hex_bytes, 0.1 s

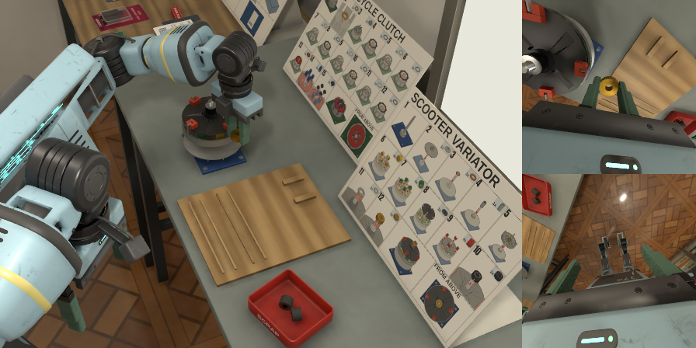R -213 743 542, 0 100 0, -34 0 -94, 110. L -49 981 1117, 1 100 -1, 68 -1 -74, 30. Base. Camera 1946, 0 70 71, 100 0 0

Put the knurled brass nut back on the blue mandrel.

80080080080080080000081E76A7848027FA71FD01800800800
